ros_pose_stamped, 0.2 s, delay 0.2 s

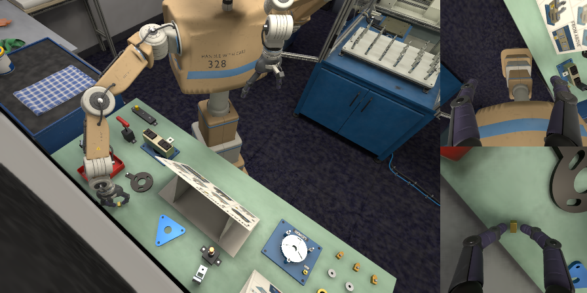R 345 -592 21, 0 0 -100, 8 100 0, 23, tips 0 -20 146, 0 19 146. L 281 38 416, 0 0 -100, 0 -100 0, 126, tips 0 75 146, 0 -74 147. Base. Camera 831 -388 1004, -51 26 -82, 38 92 6
right_pose: {position: {x: 0.3449, y: -0.5919, z: 0.0207}, orientation: {x: 0.038, y: 0.999, z: 0.000, w: 0.001}}
right_gripper: {position: 0.0227}
right_thumb: {thumb_x: 0.0000, thumb_y: -0.0199, thumb_z: 0.1464}
right_index: {index_x: 0.0000, index_y: 0.0194, index_z: 0.1464}
left_pose: {position: {x: 0.2811, y: 0.0384, z: 0.4160}, orientation: {x: -1.000, y: 0.000, z: 0.001, w: 0.001}}
left_gripper: {position: 0.1261}
left_thumb: {thumb_x: 0.0000, thumb_y: 0.0746, thumb_z: 0.1460}
left_index: {index_x: 0.0000, index_y: -0.0741, index_z: 0.1465}
base: {forward: 0.0000, left: 0.0000, turn_left: 0.000}

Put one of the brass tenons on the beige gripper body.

right_pose: {position: {x: 0.3463, y: -0.5924, z: 0.0160}, orientation: {x: 0.033, y: 0.999, z: 0.000, w: 0.000}}
right_gripper: {position: 0.0119}
right_thumb: {thumb_x: 0.0000, thumb_y: -0.0139, thumb_z: 0.1464}
right_index: {index_x: 0.0000, index_y: 0.0144, index_z: 0.1464}
left_pose: {position: {x: 0.2811, y: 0.0382, z: 0.4159}, orientation: {x: -1.000, y: 0.000, z: 0.001, w: 0.000}}
base: {forward: 0.0001, left: 0.0000, turn_left: 0.000}
